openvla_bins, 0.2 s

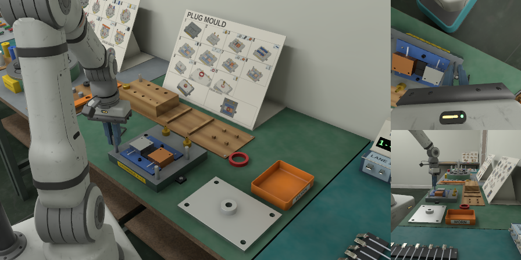R -227 27 1147, 4 83 56, -97 -10 23, 11. Camera 729, -4 -83 -56

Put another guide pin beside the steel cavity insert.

129 134 132 128 128 128 0
